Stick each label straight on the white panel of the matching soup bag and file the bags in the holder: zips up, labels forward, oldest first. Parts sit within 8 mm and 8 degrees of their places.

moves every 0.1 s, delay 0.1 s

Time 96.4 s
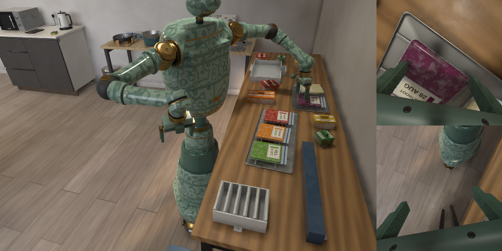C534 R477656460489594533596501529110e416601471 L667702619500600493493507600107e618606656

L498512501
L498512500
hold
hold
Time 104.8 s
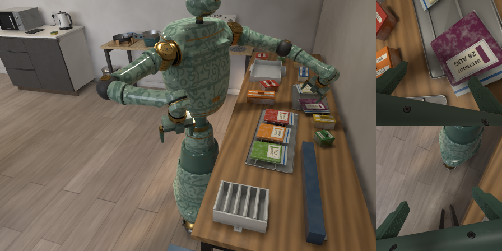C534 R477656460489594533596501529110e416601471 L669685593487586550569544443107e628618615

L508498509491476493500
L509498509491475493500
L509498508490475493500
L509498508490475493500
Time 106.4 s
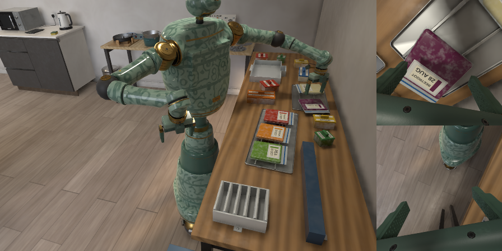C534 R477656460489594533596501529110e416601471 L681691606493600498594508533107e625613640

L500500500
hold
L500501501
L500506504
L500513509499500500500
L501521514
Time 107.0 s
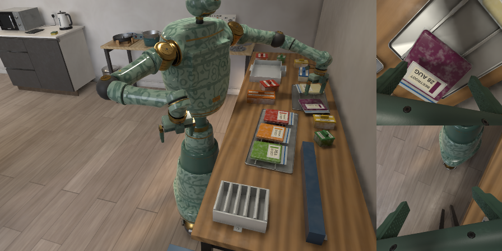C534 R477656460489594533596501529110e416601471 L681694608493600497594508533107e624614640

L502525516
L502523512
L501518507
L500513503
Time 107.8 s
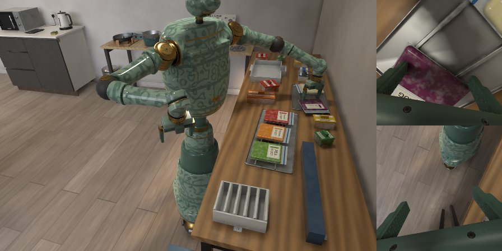C534 R477656460489594533596501529110e417601471 L681705613492600497594509533107e624620636

hold
L499503501
L497504504500503499500
L495504507501507499500
L497504508501511498500
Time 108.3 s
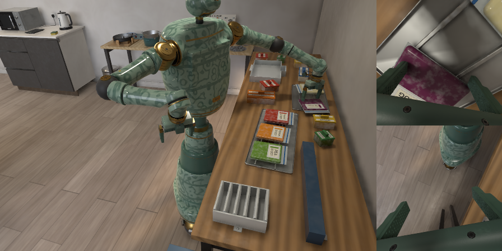C534 R477656460489594533596501529110e416601471 L681705614492600496595509530107e623619638

L499504507501515498500
L502505506501516499500
L504505503501517499500
L506504500500517498500
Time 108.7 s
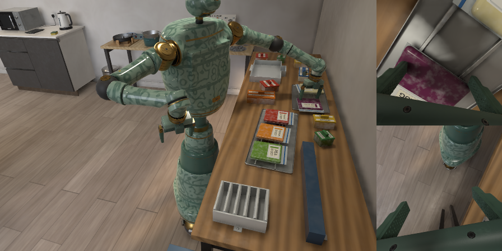C534 R477656460489594533596501529110e416601471 L680705616490600499599510507107e623620637

L507504498500517498500
L507505498500515498500
L506505497500512497500
L504505498500508497500
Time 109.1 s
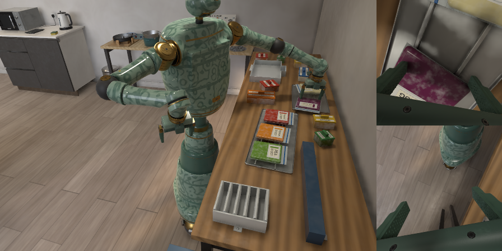C534 R477656460489594533596501529110e417601471 L683705615491600501599509487107e624621633

hold
hold
L502496500500502498500
L502491499501504498460
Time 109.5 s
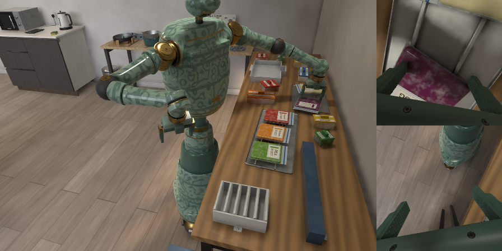C534 R477656460489594533596501529110e416601471 L683705615491600501598509484107e624621633

L499485495503508498460
L494482491505514500460
L489485487508519502460
L487491485511523504467
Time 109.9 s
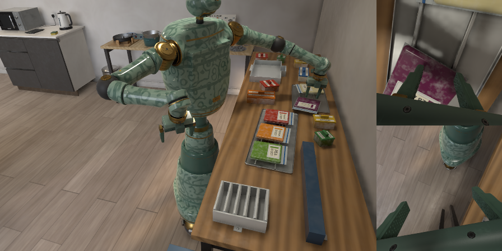C534 R477656460489594533596501529110e416601471 L681698611492599511593512465026e625618635

L486494483512525505500
L486494482512525505500
L486494483512525504500
L486494483512525504500
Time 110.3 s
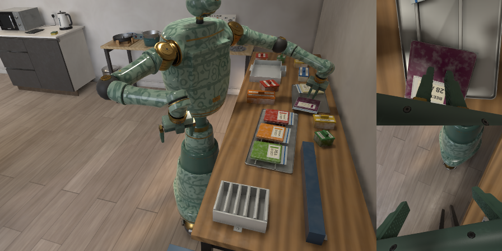C534 R477656460489594533596501529110e417601471 L676696604491595529575525440020e626619628

L487494483512524505500
L488494483512524505500
L487495483512525505500
L487494483512525504500
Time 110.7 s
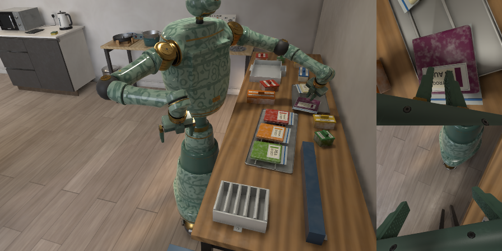C534 R477656460489594533596501529110e417601471 L671693596498588547546543422020e627621620

L488494482512524504500
L488494482512524505500
L488493481512525505500
L489493481512525504500
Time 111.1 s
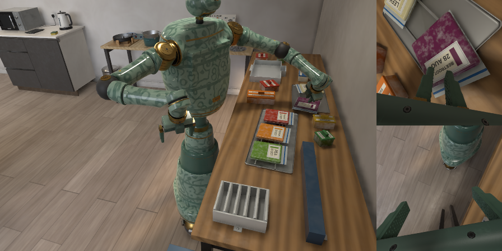C534 R477656460489594533596501529110e416601471 L666691588512579560511559420020e626623613

L489494481512524504500
L489495482512523504500e498501485
L491499484511522504500
L493505487509519504500
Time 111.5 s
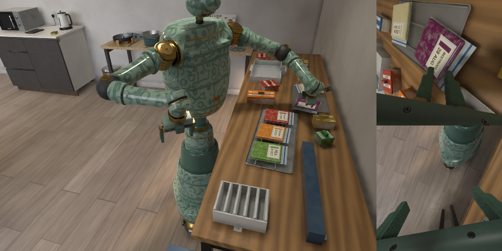C534 R477656460489594533596501529110e416601471 L662688579531569565478572434020e625624607

L497515494506512503500
L500522500503506501500
L502520502
L502514503
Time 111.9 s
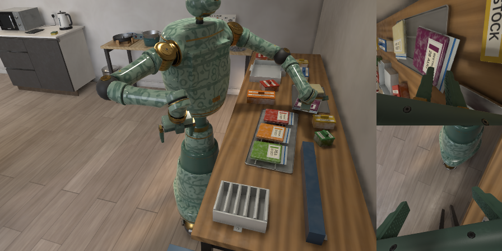C534 R477656460489594533596501529110e416601471 L661696577539565565466576444020e623629604

L500507502
hold
L500500500
hold
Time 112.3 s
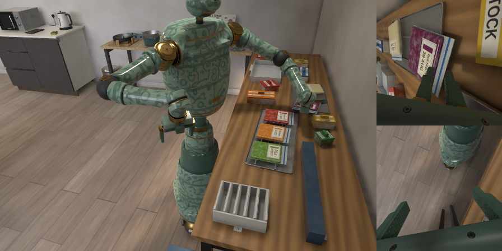C534 R477656460489594533596501529110e416601471 L662698577539565565466576444020e622630604

hold
L501504502
L502508504500501500500
L504512506500501499500
L506515508
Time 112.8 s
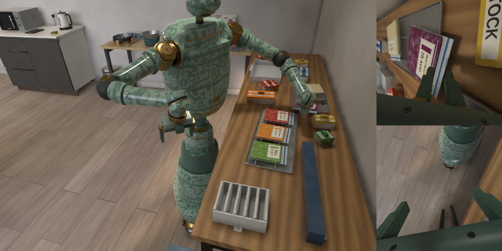C534 R477656460489594533596501529110e416601471 L663701579539565565466576445020e622631604

L506513509
L506509509500501499500
L504506507
L502504504500500500500
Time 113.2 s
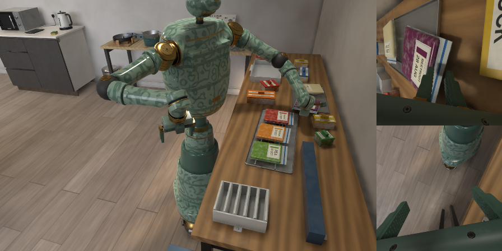C534 R477656460489594533596501529110e416601471 L665706582540564565466576445020e621633605

L501502502
hold
hold
L500500500500500500480
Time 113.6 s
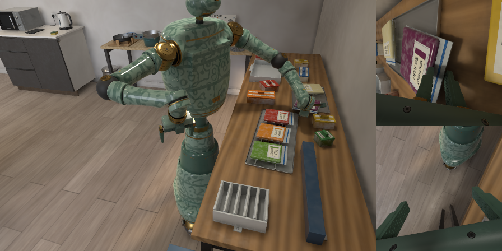C534 R477656460489594533596501529110e416601471 L665707583540565565466576445020e621633605

hold
hold
hold
hold
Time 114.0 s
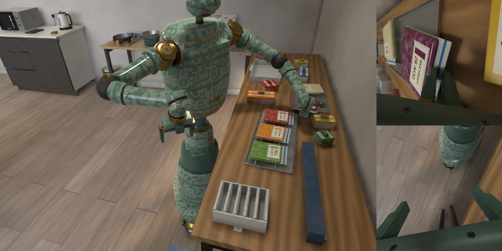C534 R477656460489594533596501529110e416601471 L665707583540564566467577446011e621633604

hold
L500493501
L500485501
L502474503
L504466506
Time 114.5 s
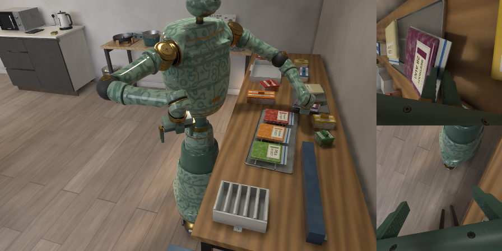C534 R477656460489594533596501529110e416601471 L666698584540564565466577445009e623630608

L508461512498500501500
L512459518496500503500
L515462523492500505500
L516468525489500508500
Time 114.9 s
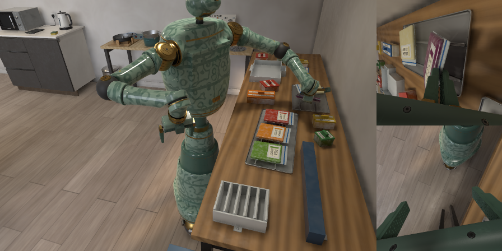C534 R477656460489594533596501529110e416601471 L671682592537572559462570439004e627620621

L516475523486500510500
L514480520485500510500
L513480518485500510500
L511476516485500510500
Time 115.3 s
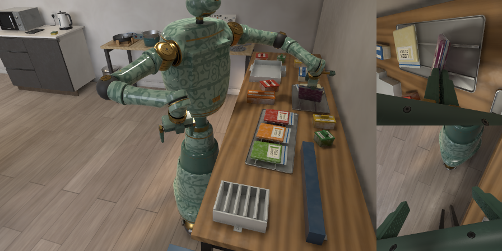C534 R477656460489594533596501529110e416601471 L676674600527586543455551427004e626611638

L509470514485500510500
L507465512485500510500
L506466510485500510500
L506467509486500510500
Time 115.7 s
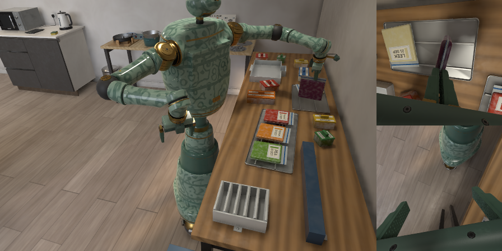C534 R477656460489594533596501529110e416601471 L679661605512597520449523417004e623603648

L506463509487500509500
L506459509489500507500
L504464507492500505500
L503472505494500504500
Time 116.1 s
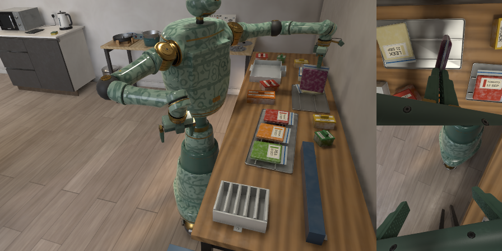C534 R477656460489594533596501529110e416601471 L681645609501600502448503415004e622598651

L502484502
hold
hold
hold
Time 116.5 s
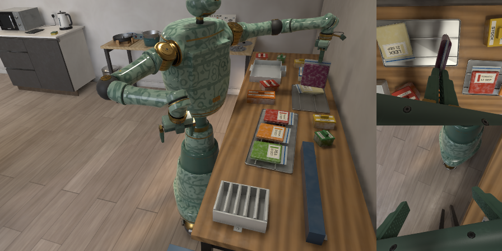C534 R477656460489594533596501529110e416601471 L682641609500600500448500415004e623598650

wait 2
B500498498
B499493493
B499485485
B498477476
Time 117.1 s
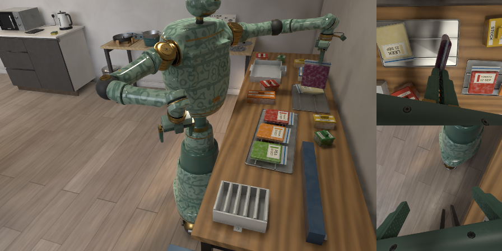C534 R474656460489594533596501527110e411601471 L681642606500600500446500416004e622598646

B497470469
B496464462
B496458457
B495454452
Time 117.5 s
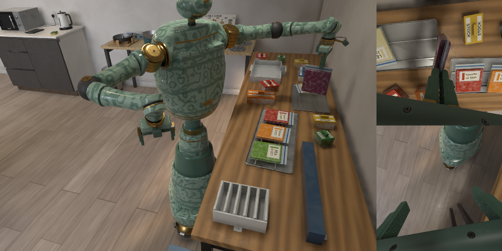C534 R446656454494594534599501516110e387601473 L669642574500600500437500423004e615598623

B494451450
B494449448
B494449447
B494450447
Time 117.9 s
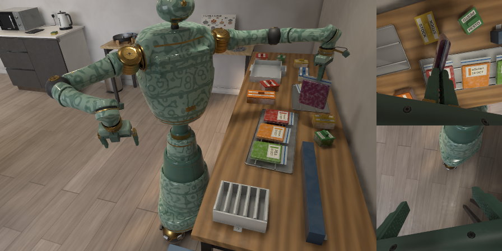C534 R413656452499594535600501502110e352601480 L650641540500600500426500432004e602598592

B494452450
B495454453
B496459457
B496464462
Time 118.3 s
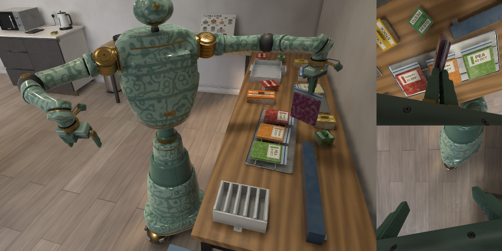C534 R377656455504594534599501487110e323601492 L624641507500600500417500444004e586598566

B497471470
B498478478
B499486485
B499493493
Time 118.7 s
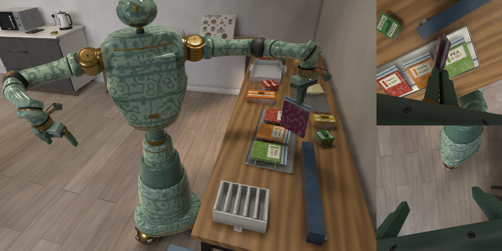C534 R356656460507594534598501478110e308601499 L607641489500600500412500452004e576598554

hold
hold
hold
hold
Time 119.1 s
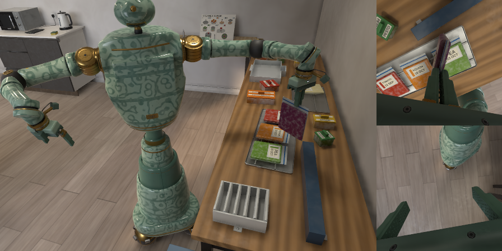C534 R356656460507594534597501478110e308601499 L607641489500600500412500452004e576598553

hold
L499498501
hold
hold
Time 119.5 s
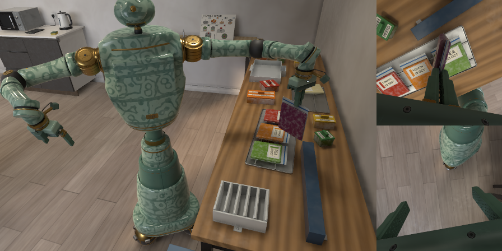C534 R356656460507594534597501478110e308601499 L607641489500600500412500452004e576598554

hold
L494498497500496500500
L488498492500491500500
L479499485500485500500
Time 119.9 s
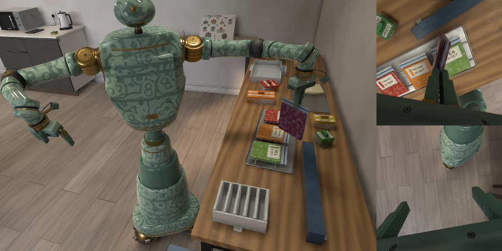C534 R356656460507594534597501478110e308601499 L605641488500600500415500448004e576598553

L471500480501480500500
L466499476501476501500
L465499475500475501500
L464500474500474500500
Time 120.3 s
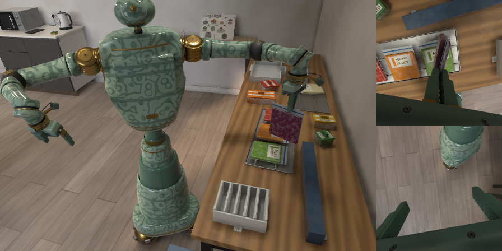C534 R356656460507594534597501478110e308601499 L593642478500600501435500424004e575599545

L464499475500473500500
L463499474501473501500
L463499474501474501500
L464499475500474500500
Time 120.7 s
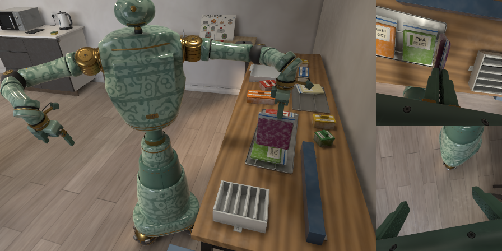C534 R356656460507594534597501478110e308601499 L578642465499600501471501404004e573600534

L465499475500473500500
L464499475500473501500
L464499475500474501500
L464500475501474501500
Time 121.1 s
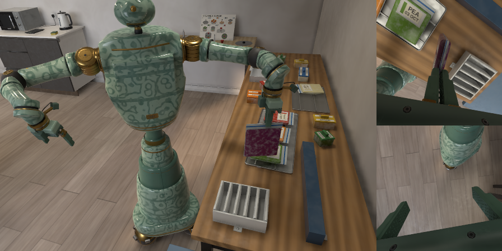C534 R356656460507594534597501478110e308601499 L563643453499600501511501401004e568599522

L463500474501473501500
L463499474500473500500
L464499475500473500500
L464499475500473501500
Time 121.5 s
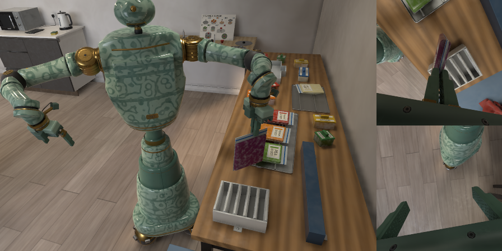C534 R356656460507594534597501478110e308601499 L548644440499600502550502413004e560597508

L464499474500474500500
L463499474500474500500
L464499475500474500500
L466499476500475501500
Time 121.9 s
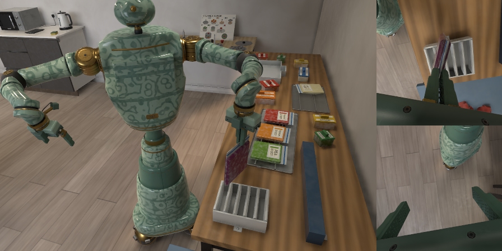C534 R356656460507594534597501478110e308601499 L532644428498600502580503440004e547594496

L469499479500477501500
L477499484500483500500
L485498490500489500500
L493498496499495500500
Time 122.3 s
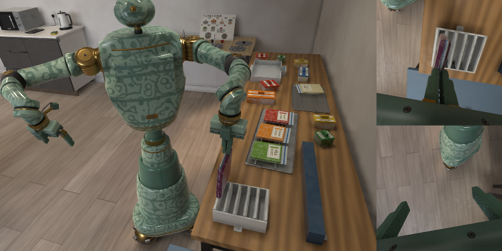C534 R355656460507594534597501478110e308601499 L521645418497600502594503467004e536593488

hold
L501498501500500500500
hold
hold
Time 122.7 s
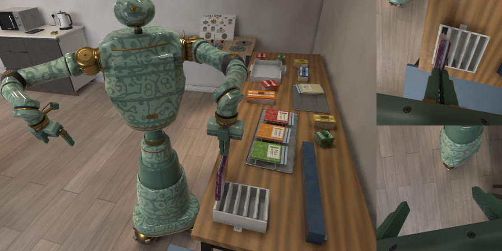C534 R356656460507594534597501478110e308601499 L520644418497600501595503469004e536593488

L502503504497500501500
L504508509495500502500
L506513513494500503500
L507518514493500503500
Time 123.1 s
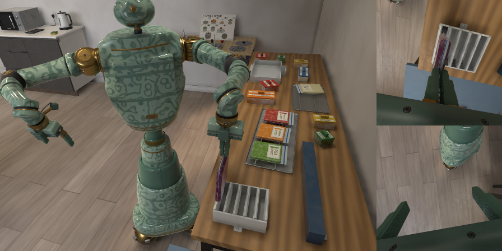C534 R355656460507594534597501478110e308601499 L521647420496600496595502469004e544596493

L505519510495500502500
L502518505
L499515502500500501500
L499511501
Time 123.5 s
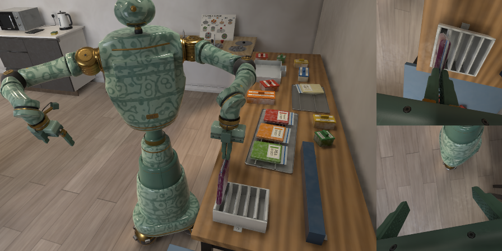C534 R356656460507594534597501478110e308601499 L523656423494599490595503469004e549601497

L500507501
L501504501
hold
hold
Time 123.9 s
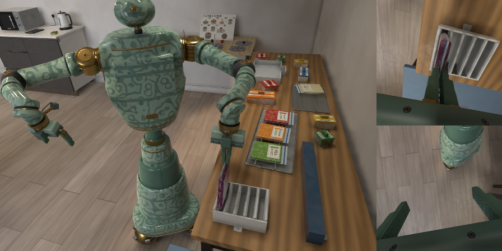C534 R356656460507594534597501478110e308601499 L523660423493599490595503469004e549603498

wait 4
L499498501
hold
L500498501
hold
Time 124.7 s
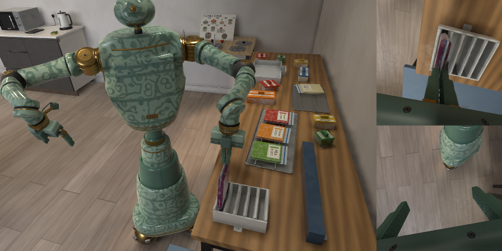C534 R356656460507594534597501478110e308601499 L523660423494599490595503469004e549603498

hold
L501499503
L502500505e505497503
L503502506500500499500
L502503505501500499500
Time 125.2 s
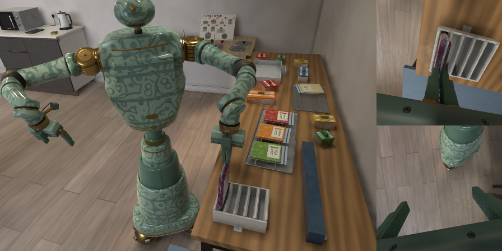C534 R356656460507594534597501478110e308601499 L523661425494599490595503469004e550602499

L500505500503500499500
L498509496506500498500
L497514494506500497500
L497518493504500497500
